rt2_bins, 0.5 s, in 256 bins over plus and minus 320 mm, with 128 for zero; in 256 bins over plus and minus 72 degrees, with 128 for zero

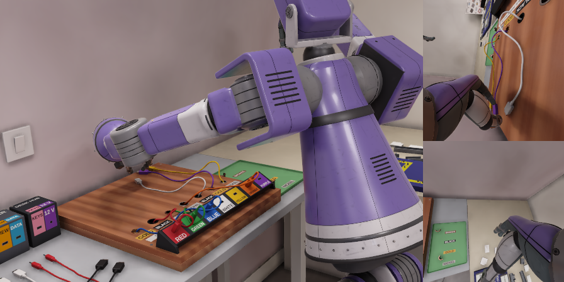R 562 -368 436, -44 18 -88, 83 -29 -47, 96, tips 15 -12 123, 21 106 124, 4 106 125, -13 107 122. L 669 187 88, 64 -6 -77, 10 99 0, 15, tips 15 -26 124, 15 -68 126, 7 -44 74, -10 -40 66. Base. Camera -771 824 645, 80 -52 -29, -55 -83 -5

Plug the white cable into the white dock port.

0 128 128 128 128 128 128 0 128 128 128 128 128 128 128 128 128 128 128 128 128 128 124 128 128 128 215 128 128 128 128 128 128 128 128 128 128 128 128 128 128 128
